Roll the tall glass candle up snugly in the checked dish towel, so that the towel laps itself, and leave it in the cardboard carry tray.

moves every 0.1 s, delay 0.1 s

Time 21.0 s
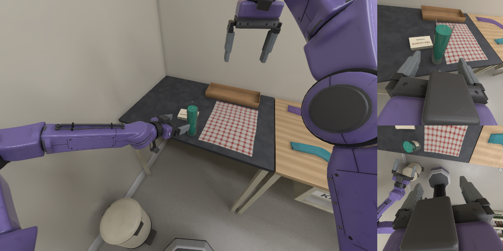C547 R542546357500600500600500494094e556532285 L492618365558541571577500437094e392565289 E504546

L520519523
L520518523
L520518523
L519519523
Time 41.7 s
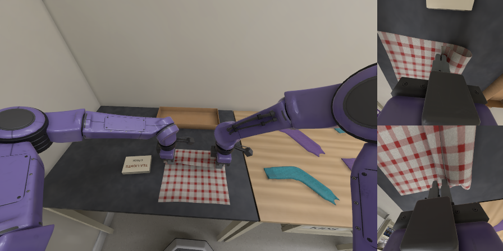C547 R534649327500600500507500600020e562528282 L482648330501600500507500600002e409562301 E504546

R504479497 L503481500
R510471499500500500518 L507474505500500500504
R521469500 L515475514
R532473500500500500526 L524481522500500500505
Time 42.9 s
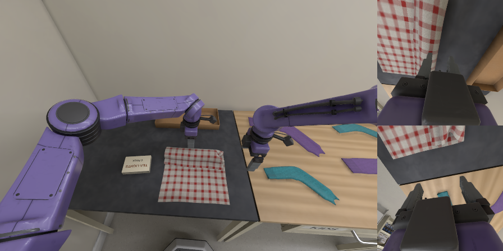C547 R562631326499600500507500600094e584520267 L507639353500600499507501600039e440564308 E504546

L508500508
hold
L500500501501500500500
R500500500
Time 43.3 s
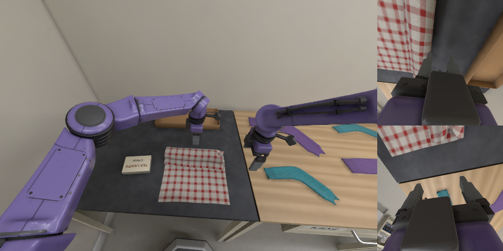C547 R563630326500600500507500600094e584520267 L510639356500600499507501600039e444565309 E504546

hold
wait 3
L499500501
hold
hold
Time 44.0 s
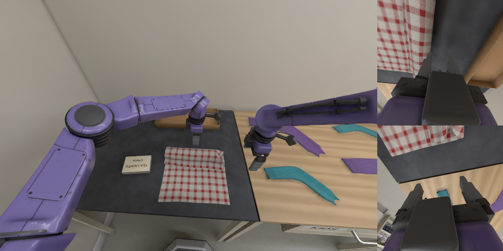C547 R563630326500600500507500600094e584520267 L510639356500600500507500600039e443565308 E504546

hold
L501504500
L501509500
L501516498
L500518495
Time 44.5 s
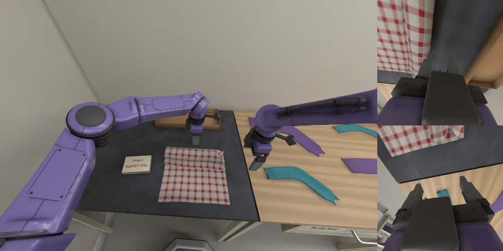C547 R563630326500600500507500600094e584520267 L510641357500600500507500600039e444566309 E504546

L499511485
L498500475
L497493467
L497493464
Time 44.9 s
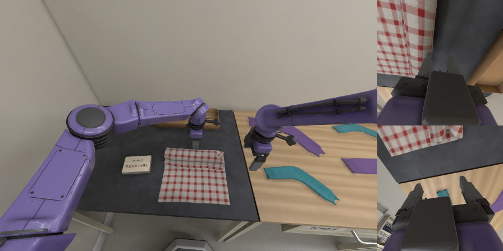C547 R563631326500600500507500600094e584520267 L510645352500600500507500600039e441567309 E504546

L497496463
L497500463
L497503463
L497505463
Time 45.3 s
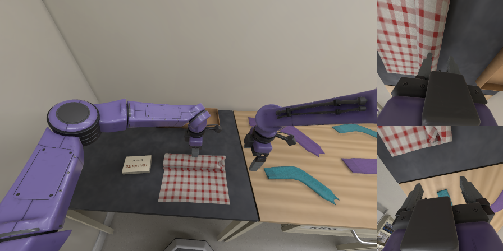C547 R563630326500600500507500600094e584520267 L509642340500600501507499600039e435563308 E504546

L497506462
L497507463
L497503464
L497498463
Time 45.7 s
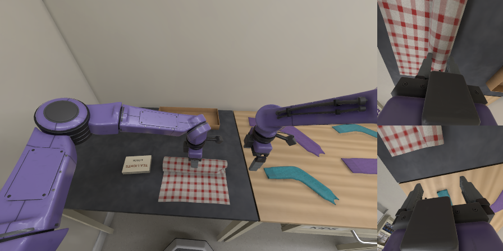C547 R563630326500600500507500600094e584520267 L508643328500600501507499600040e431561307 E504546

L497497463
L497498463
L497500463
L497501464
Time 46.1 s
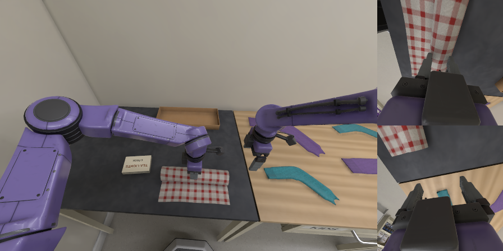C547 R563630326500600500507500600094e584520267 L507643315500600501507499600039e428559306 E504546

L498497470
L498492477
L500487497
L501484518
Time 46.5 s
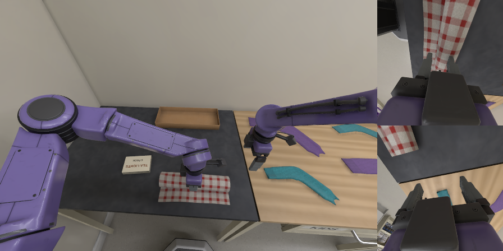C547 R563630326500600500507500600094e584520267 L506642304500600501507499600039e427558306 E504546

L503488541
L504495555
L505500559
L504502555
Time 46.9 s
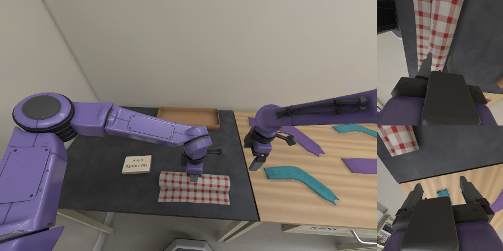C547 R563630326500600500507500600094e584520267 L507638314500600500507500600039e427557305 E504546

L503502542
L501502528
L501501514
L500500506
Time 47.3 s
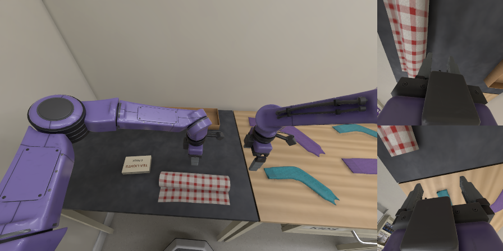C547 R563630326500600500507500600094e584520267 L508638330500600500507500600039e431559306 E504546

hold
hold
hold
L500502493
L499506486
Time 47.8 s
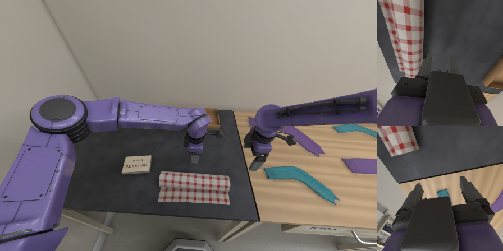C547 R563630326500600500507500600094e584520267 L508638332500600500507500600039e431559307 E504546

L499515484500501500500
L499521486
L499517484
L498508479
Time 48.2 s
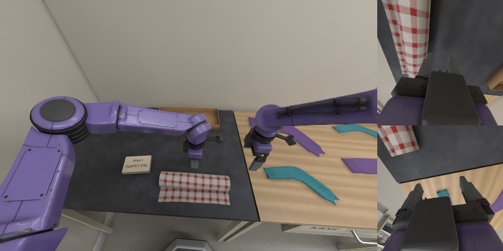C547 R563630326500600500507500600094e584520267 L508642327500600500507500600039e431560307 E504546

L498498473
L497493469
L497494465
L497497464
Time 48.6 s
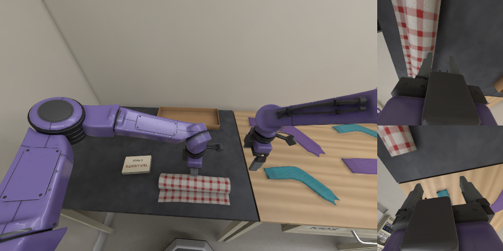C547 R563630326500600500507500600094e584520267 L507643319500600500507499600039e429560306 E504546

L497500464
L497503465
L497505465
L497507466
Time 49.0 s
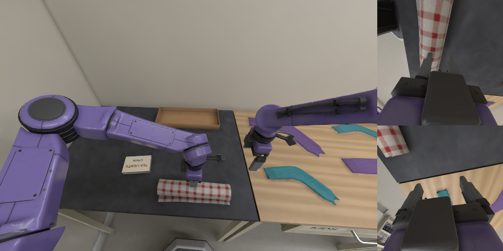C547 R563630326500600500507500600094e584520267 L506642307500600500508500600039e427558306 E504546

L497506465
L497503466
L498495468
L498489472499500500507
